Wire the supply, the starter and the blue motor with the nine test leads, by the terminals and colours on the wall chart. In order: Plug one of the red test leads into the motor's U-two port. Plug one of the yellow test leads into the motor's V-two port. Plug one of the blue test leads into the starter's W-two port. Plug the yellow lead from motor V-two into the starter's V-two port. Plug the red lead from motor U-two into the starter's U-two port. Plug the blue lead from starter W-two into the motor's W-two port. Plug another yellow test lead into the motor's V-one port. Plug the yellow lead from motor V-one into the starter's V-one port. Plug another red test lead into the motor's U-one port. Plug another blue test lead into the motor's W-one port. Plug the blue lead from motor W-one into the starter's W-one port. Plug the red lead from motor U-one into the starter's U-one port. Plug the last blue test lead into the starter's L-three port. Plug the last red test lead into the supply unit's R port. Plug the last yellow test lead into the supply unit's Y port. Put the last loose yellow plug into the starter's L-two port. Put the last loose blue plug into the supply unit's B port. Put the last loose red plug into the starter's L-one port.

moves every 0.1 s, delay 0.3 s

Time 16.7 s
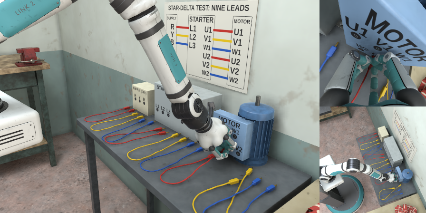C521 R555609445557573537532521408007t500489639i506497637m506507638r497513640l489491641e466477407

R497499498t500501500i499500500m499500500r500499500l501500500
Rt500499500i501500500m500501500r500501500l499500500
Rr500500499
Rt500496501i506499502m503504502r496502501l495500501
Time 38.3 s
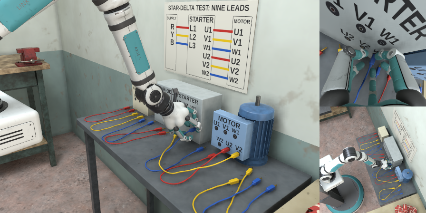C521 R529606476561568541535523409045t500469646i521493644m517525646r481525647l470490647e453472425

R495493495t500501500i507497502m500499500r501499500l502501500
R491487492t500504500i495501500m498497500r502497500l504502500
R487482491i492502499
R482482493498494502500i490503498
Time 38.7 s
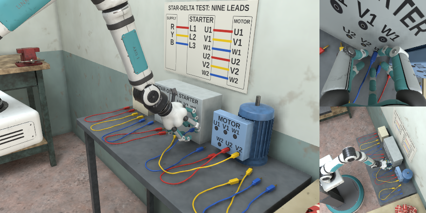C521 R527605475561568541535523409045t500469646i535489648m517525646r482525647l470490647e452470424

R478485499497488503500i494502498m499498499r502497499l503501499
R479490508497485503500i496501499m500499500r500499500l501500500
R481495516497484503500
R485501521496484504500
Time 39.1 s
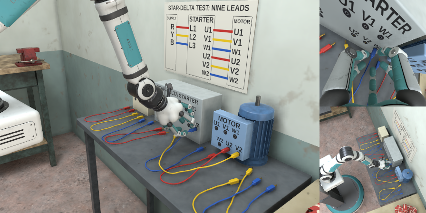C521 R522599472559569542538522410038t500473646i530491648m516522646r484522647l474492647e448464421

R489505523496485504500i499500500m500501500
R495510522497485503500
R500515520497484503500
R504520517497485503500
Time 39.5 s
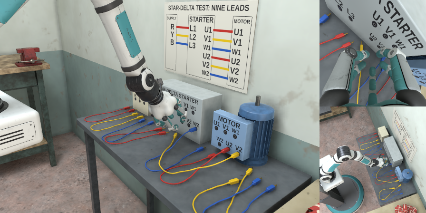C521 R514597479545574550556520420037t500473646i526492647m516521646r484521647l475492647e445461420

R505522515497488503500
R504520511498493502500
R502516506
R501509502
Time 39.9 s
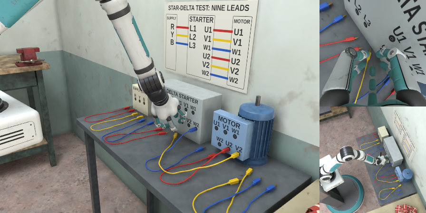C521 R513604488530579554572519433038t500473646i526492647m516522646r484521647l475492647e450468424

hold
hold
R499499499
R500500500500499499500
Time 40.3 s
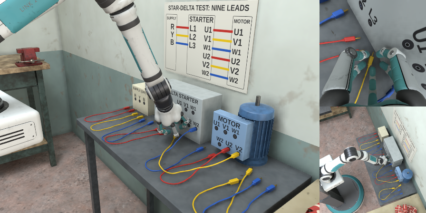C521 R514611492525580554576519437038t500473646i526492647m516522646r484521647l475492647e454474427

R502506501501493499500
R504511501501489500500
R505512501500492500500
R503511501t500501500i499501500m501500501r499501501l502501500
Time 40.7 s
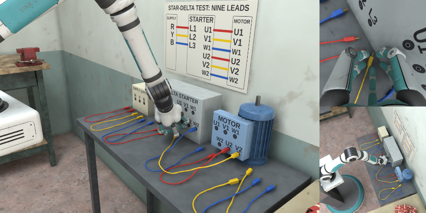C521 R514612492525580555577518439038t500473646i526492647m516522646r484521647l475492647e454474427

R501509502500499500500t500501500i499500500m503501501
R500507502t500506498i491503496m498495498r499496500l510503496
R499505502t500515493i480507489m492486491r503486494l521507488
R500502502t500517492i477508487m489483489r511482489l522507487
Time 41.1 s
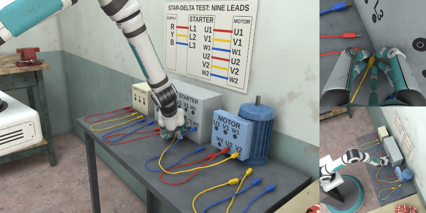C521 R516616492520580557582518446030t500474646i525492646m512519645r492518643l475492647e458479427

R499500500t500518489i476508483m486480484r514477482l525510482
R499499498t500511493i485505490m491487490r509480486l519511485
R499500498l519512485
Rt500512492i485506489m488485486r509478483l522514481
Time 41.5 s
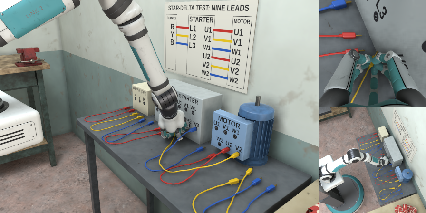C521 R516618493519580557582518446009t500487641i508497638m506508639r496514641l488491641e459481428

hold
R499497499
R498491493i486506488
R496484486
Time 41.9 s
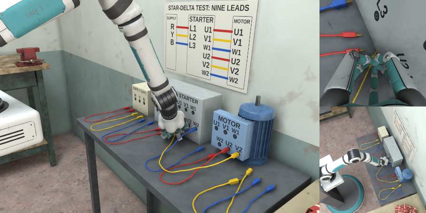C521 R516618493519580557582518446007t500488640i506497637m506508639r497513641l489491641e459481428

R494479482501501500500
R494479482501504500500
R497485486501509499500
R498491491502513498500
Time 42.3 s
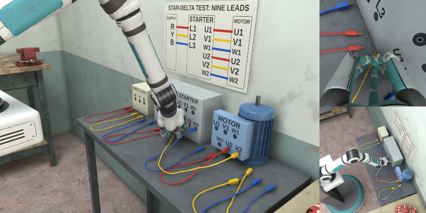C521 R515614489520580557582518446007t500488640i506497637m506508639r497513641l489491641e458478426

R498493494502515498500
R499492494502516498500
R499491495502517498500
R499490497503517498500
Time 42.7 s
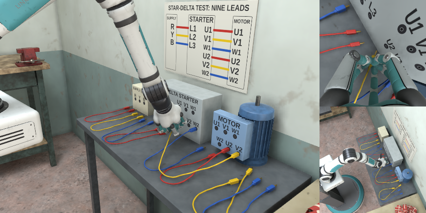C521 R514608484529578556574519435007t500488640i506497637m506508639r497513641l489491641e454471422

R499490497503516498500
R500491497502516498500r508478483
R501493495502517498500
R503497495502516498500
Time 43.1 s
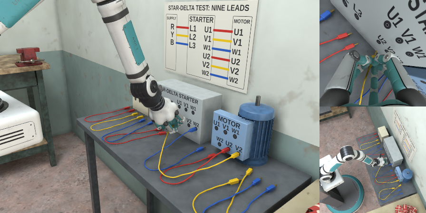C521 R514604482544575550557520420007t500488640i506497637m506508639r497513641l489491641e449467424

R507501498502511499500
R510504502501505499500
R507503501
R503500500
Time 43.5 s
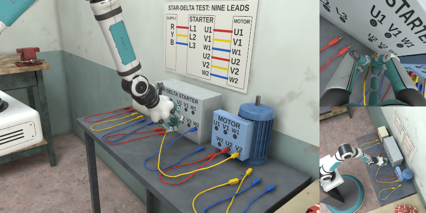C521 R515602481556572540538521410007t500488640i506497637m506508639r497513641l489491641e445465426

hold
hold
R504500501498503503500
R508500504496505506500
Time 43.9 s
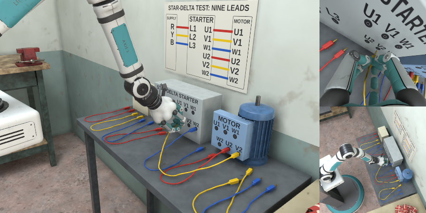C521 R518603482558572539536521409007t500488640i506497637m506508639r497513641l489491641e446467428

R508501504497503505500
R504503501r507477483
R503504499
R503502499
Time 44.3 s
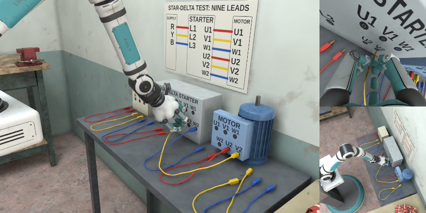C521 R520604483555576534531520407007t500488640i506497637m506508639r497513641l489491641e446468428

R502500500
R502499501
R505499503
R508499505
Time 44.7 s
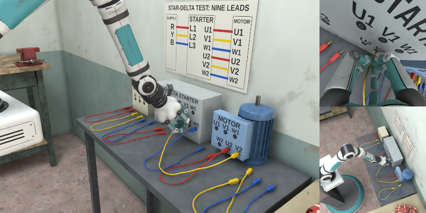C521 R521606483555576534531519407007t500488640i506497637m506508639r497513641l489491641e448469429

R510499506
R510499507
R509498506
hold
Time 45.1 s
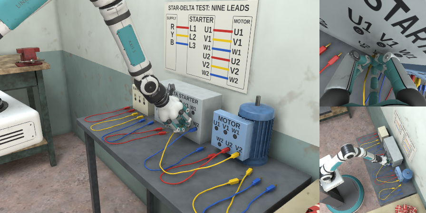C521 R523606485554577534531519407007t500488640i505497637m506508638r497513641l489491641e448470429

R501499500r510478482
R498499497
R497499497
hold
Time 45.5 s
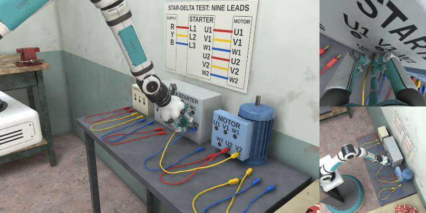C521 R524606485554577534531519407007t500488640i505497636m506508638r497513641l489491641e449471430

hold
Rt500506496i493503495m494492494r505488492l512507492
Rt500501500i499500500m499500500r500499500l501500500
R498499497t500499500i501500500m500501500r499500500l499500500
Rm500501500r499500500
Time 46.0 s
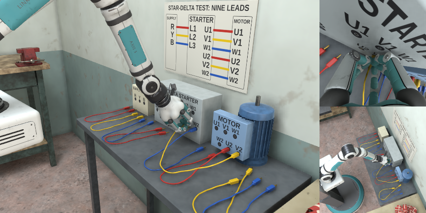C521 R524606485555576534531520407007t500488640i505497637m506508639r497513641l489491641e449471430

Rt500497500i505499501m502503501r497502500l496500500
Rt500496501i506499502m502503501r497502500l495500501
Rt500491502i511497504m505508503r493506502l489499502
Rt500490503i514496506m507510504r492507503l488500503
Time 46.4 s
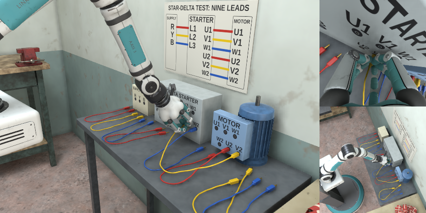C521 R524606485555576534531520407012t500486641i507496638m508510640r495515642l487490642e448470430

Rt500490504i517495507m507510505r491507504l490500503
Rt500493503i520494508m505508504
Rt500495502i522494508m503505503r496503502l497500502
R501497500i523493508r497501501l498500501
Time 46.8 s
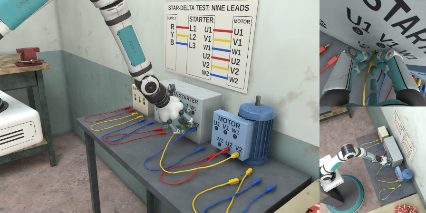C521 R523606484555577534531519407030t500476644i514495640m513518643r488521644l476490644e448470430

R500497499i525492507m502504501
R499497498i525492506m502504501r499501500
R498496497i523492505m501505501l499500500
R496495495i521493504m501505501
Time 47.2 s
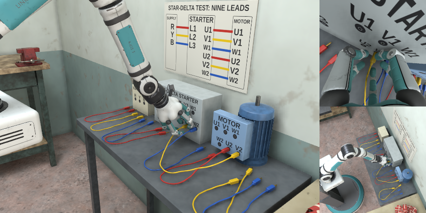C521 R522606484555577534531519407042t500470646i522494645m517522646r483524646l472490647e448470430

R494491493t500503500i500499501m498499501r502497500l503501500
R490484491t500503499i489503496m497495498r503496498l506502498
R490481484500502500500t500512495i472509489m489484492r510486493l517506492
R496481474500506499500t500521489i464512480m482475482r517476483l529510483
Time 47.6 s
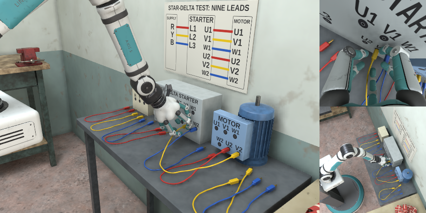C521 R520604482555576534531520407045t500470646i539488649m518526647r483525646l471490647e447468428

R508486465501509499500t500498502i501499501m502502502r498503502l497499502
R521493460501511499500t500494504i507498505m504506505r496505505l493498505
R532501459501512498500t500488507i516496509m510513509r491512509l483495509
R538509462501513497500t500495502
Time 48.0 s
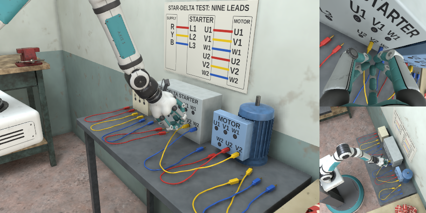C521 R518598474558576531526520405008t500485640i510496638m506508638r494509638l491497638e443462424

R539517469501513497500
R538524478501512498500r499502500
R532526487501509498500
R520524494500505499500
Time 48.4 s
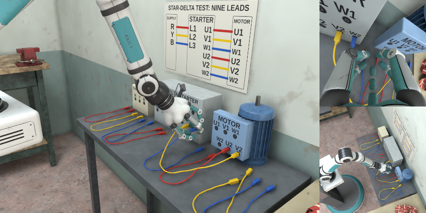C521 R532600457564573522509521403035t500474647i525492646m515520646r485520647l476492646e448463419

R508517498
R502507499
hold
hold
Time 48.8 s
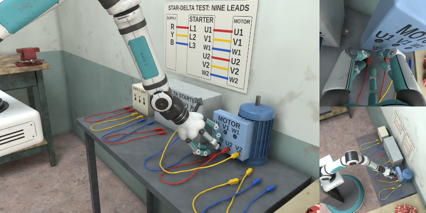C521 R544610452567572515499522402037t500473646i526492647m516521647r485522646l474491647e458474420

hold
R502506499
R504511499
R504513499
R503509500500499499500t500502500i498500500m498498500r501499500l502501500
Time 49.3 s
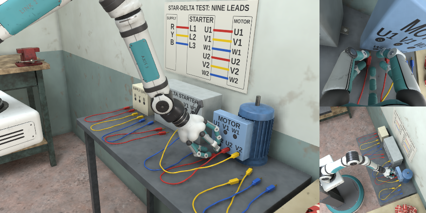C521 R544611452568572515499522402037t500473646i526492647m516521647r485522646l474491647e460476420

R501506500t500502500i496501499m497497499r502497499l504501499
R501504500t500509496i487504494m491489494r508489494l513505494
R501504500t500517492i476508487m484479486r514480487l523508487
R501504500t500519489i475508484m482477483r515479484l525509484
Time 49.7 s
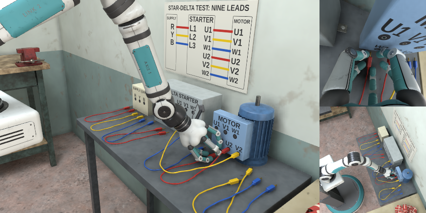C521 R545616452568572515499521402037t500473646i526492647m516521647r485522646l475491647e462480421

Rt500518490i477507484m483479482r514477483l525511482
R499500500t500514490i482507485m487483484r511477482l523514480
Rt500514491i483507487m488484485
R499500499
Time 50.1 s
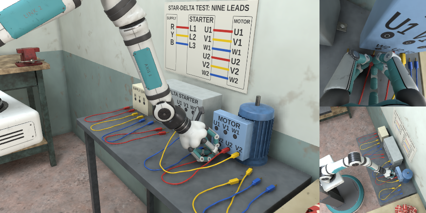C521 R546617452568572515499521402009t500487641i507496638m506508639r496514641l488491641e463481421

hold
R499498499l522514481
R498491499
R497485499
